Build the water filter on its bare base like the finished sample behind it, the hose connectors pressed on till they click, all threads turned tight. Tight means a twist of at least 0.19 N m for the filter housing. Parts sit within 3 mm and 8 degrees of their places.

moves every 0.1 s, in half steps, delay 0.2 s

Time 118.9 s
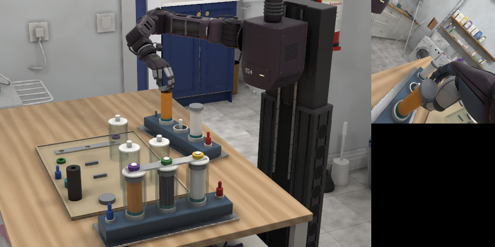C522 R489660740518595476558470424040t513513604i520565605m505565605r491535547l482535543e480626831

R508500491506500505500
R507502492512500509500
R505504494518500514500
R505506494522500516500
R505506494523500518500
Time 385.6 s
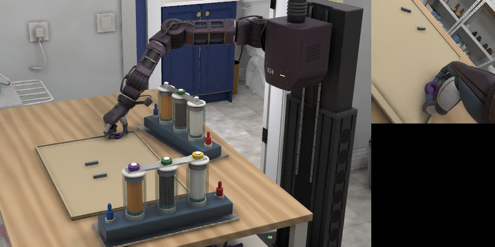C522 R448702726500600500420500440014t514519591i515553592m505537558r492533552l483533547e495629794

Rt499503498m500500498r500500498l500500498
Rm500500498r500500498
hold
R502498499
R506480501m500501499r499501499l500501499
R511458502501498502500
R521428504500494503500
R532412509498490504500
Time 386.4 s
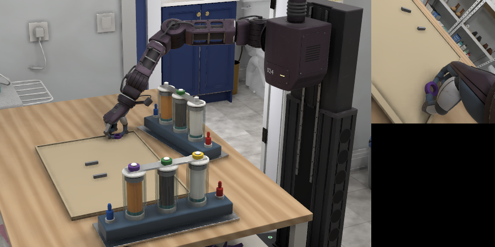C522 R448701726500600500420500440014t515519591i515553592m505537554r492533549l482533544e495628794

R542400513496486505500m500500499r500501499l500501499e507442557
R552402516494482505500e511444562
R562406519494478505500
R571410522492474506500
R575412524493474508500
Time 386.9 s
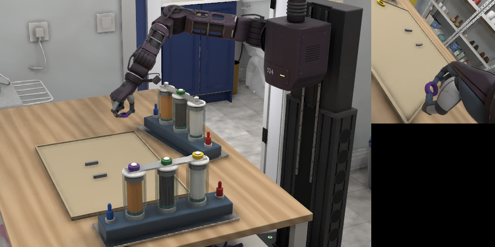C522 R456681728496600497426496433014t515519591i515553592m505538553r491535547l482535543e496617805

R576414526492474506500
R580420528492472506500
R585428527489470506500e530486570
R589444529489468506500e531494569
R586462528491468504500
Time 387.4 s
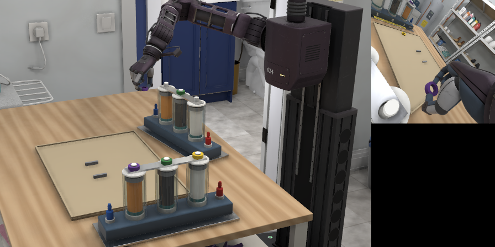C522 R473660734492599489442487420014t515519591i515553592m505538552r492535547l482535543e502610823

R566494521492476503500t498503499r500501500
R538520511496486501500
R516526501
R506514498
hold
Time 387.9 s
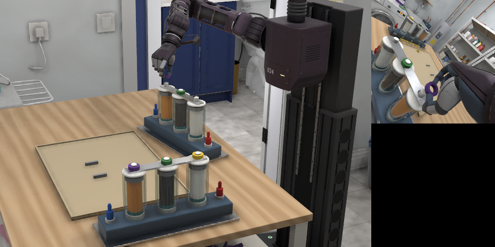C522 R489653739491598480461478411014t514519591i515554592m505538552r492535547l482535543e507611836

hold
R502500499
R502502499
R502506499
R502508499
R502508499
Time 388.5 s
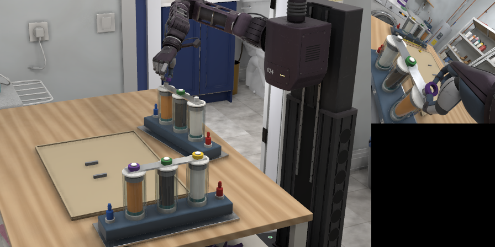C522 R490655739491598480461478410014t514519591i515554592m505538552r492536547l482535543e507612836

R502506496
R500504493
R498502491506500498500
R500504493514500495500
R501506494520500493500
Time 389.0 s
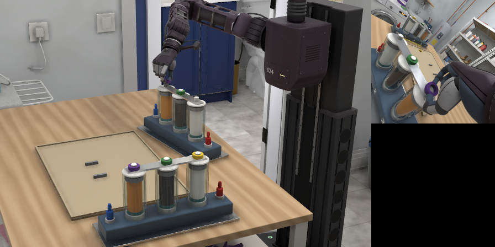C522 R489657739492598480461478410014t514519591i515554592m505538552r492536547l482535543e507613835

R502508496523500491500
R500510497521500492500
R502510499517500492500
R503510500512500496500
R504504499506500498500
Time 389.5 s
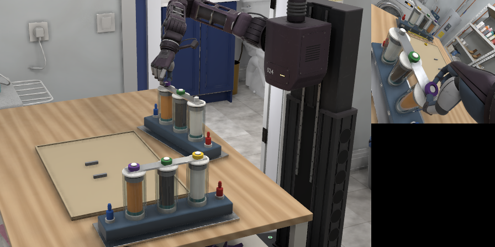C522 R489659739498600495461494408014t513519591i515554592m505538552r492536547l482535543e504609829

hold
R502500499
hold
Rt499502499i502493497
Rt500501499i501497499
Rt500499500i500501500
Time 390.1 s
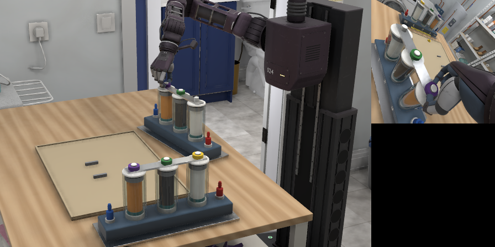C522 R489660739500600500461500408014t513519591i515554592m505538552r492536547l482535543e504608827

R502498499t500497500i499503500
R502494499t499495500i499505500
R498480491500502500500t499487503i498519501m500499504r500499503l500498502
R491464482500506500500i498516501m500498506l500499504e501476484
R475468456500516500500t500494500i499511500m500499507r500497504e494468455
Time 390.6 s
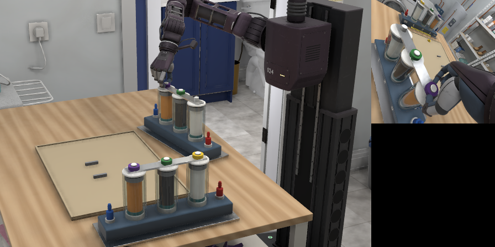C522 R489660739500600500461500408018t513516591i514556592m505538552r492536547l482535543e504608827

R458486434500528500500m500500505r500499505l500500502
R448518417500534500500m500501504l500500501
R445544416500534500500l500500501
R449566421500532500500m500500502r500500502
R454580427500530503500l501500501e484530405
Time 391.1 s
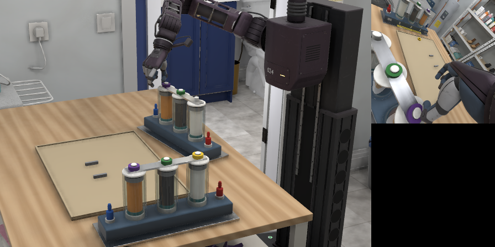C522 R482656728500600500447500415034t513507592i513572593m505536560r492533553l481533547e501602814

R457586432500528503500r500500501l501500501e488540407
R458588434500526503500l500500501e494546408
R461586437498524501500l500500501e498554410
R463582440498524501500l500500501
R471570454498520501500
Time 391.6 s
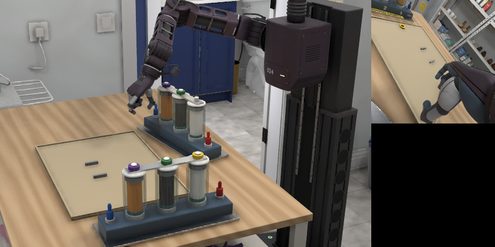C522 R470674710501600501428501431034t513507592i513572593m505536562r492534555l482533548e498610790

R481554467498514501500l500500501
R491532484500508503500
hold
hold
hold
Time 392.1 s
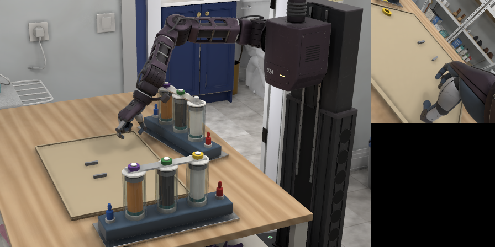C522 R463690700501600500419501442034t513507592i513572593m505536562r492534555l482533549e499621775

B501502500
B504509500
B509520500
B514532500
B519542500
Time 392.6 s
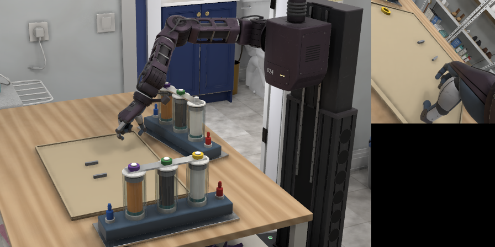C522 R463690700500600500419500442034t513507592i513572593m505536562r492534555l482533549e499621774

B522549500
B525555501
R500500503 B527560501
B528561500
B527560500
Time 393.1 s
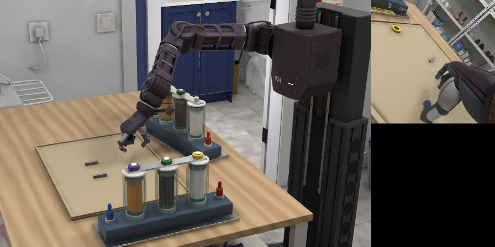C522 R468690675500600500419500442034t513507592i513572593m505536562r492534555l482533549e503621749

B525556500
B523551501
B520544501
B516535500
B511525500
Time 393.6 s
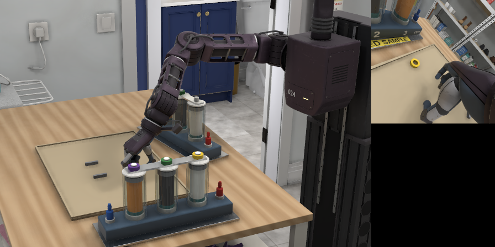C522 R473690641500600500419500442034t513507592i513572593m505536562r492534555l482533549e509621717

B506513500
hold
hold
hold
hold
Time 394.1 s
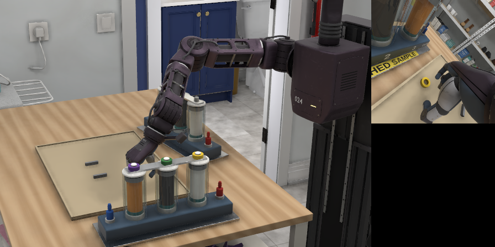C522 R476690628500600500419500442034t513507592i513572593m505536562r492534555l482533549e511621704

hold
hold
hold
hold
R497496492500510500500
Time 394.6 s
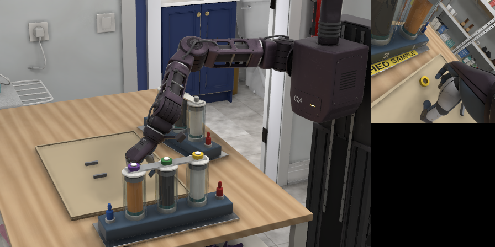C522 R475690629500600500419500442034t513507592i513572593m505536562r492534555l482533549e511621704

R491494484500522500500
R487502475500534500500
R483510470500540500500
R483518473500536500500
R487518480498528501500
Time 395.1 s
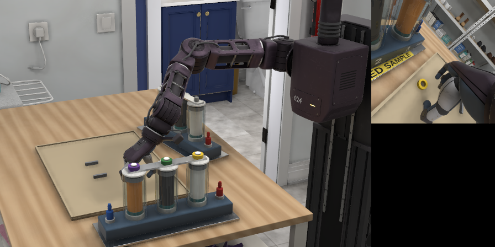C522 R473690627500600500412500452034t513507592i513572593m505536562r492534555l482533549e512623699

R493514490500516503500
hold
Re498510501
R503498500500500500500
hold
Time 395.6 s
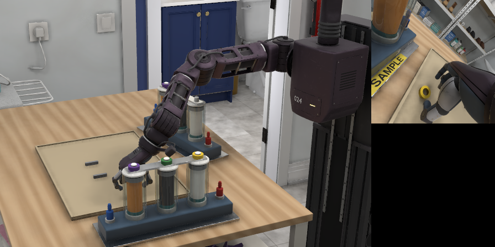C522 R470693623500600500404500471034t513507592i513572593m505536562r492534555l482533549e516628690

hold
R502512499t500506499i500494499l501499501
R503526500
R503534500
R503532500t500502499i500497499
